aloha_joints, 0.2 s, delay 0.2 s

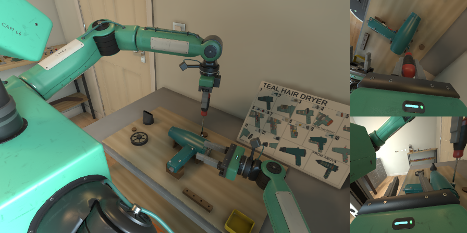R joints 33 60 -42 110 153 -63 95, 471 -176 176, -17 99 0, 99 17 -1, 56. L joints 111 4 -102 70 113 -87 -2, 627 -72 249, -1 0 -100, 92 40 -1, 29. Torso joints 571. Base. Camera 39 -394 651, 64 51 -58, 63 -77 2
[1.929, 0.063, -1.778, 1.230, 1.975, -1.524, -0.037, 0.26, 0.577, 1.045, -0.731, 1.914, 2.669, -1.091, 1.654, 0.51, 0.571, 0.000, 0.000, 0.000]

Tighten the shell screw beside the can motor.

[1.992, 0.045, -1.880, 1.230, 2.077, -1.454, 0.853, 0.00, 0.577, 1.045, -0.731, 1.913, 2.668, -1.092, 1.653, 0.51, 0.572, 0.000, 0.000, 0.000]
